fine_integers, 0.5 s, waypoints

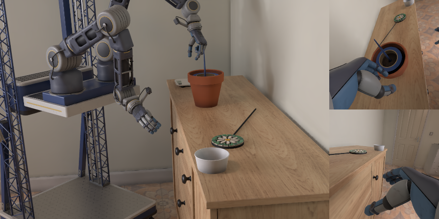R 678 -78 786, 67 32 -67, 57 -80 19, 74, tips 13 -4 105, 18 82 105, 3 83 105, -10 84 102. L 601 263 1000, -24 -24 -94, -97 6 23, 14, tips 12 -20 104, 13 -57 105, 5 -37 62, -8 -34 56. Camera 1846 -1334 1369, -64 71 -29, 75 66 -4
67821,-7757,78571,-26272,-9640,-12484,7433,1252,-421,10469,1767,8238,10518,338,8305,10525,-1047,8353,10223,60142,26306,99995,19512,-20032,60,1404,1242,-2041,10412,1310,-5742,10525,540,-3668,6230,-811,-3382,5551

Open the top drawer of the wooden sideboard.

65197,-5717,70636,-22011,-8893,-16307,7326,1267,-388,10439,1763,8260,10505,335,8287,10525,-1052,8334,10226,60128,26292,99997,19509,-20036,46,1343,1217,-2014,10412,1295,-5770,10528,532,-3667,6161,-809,-3379,5475
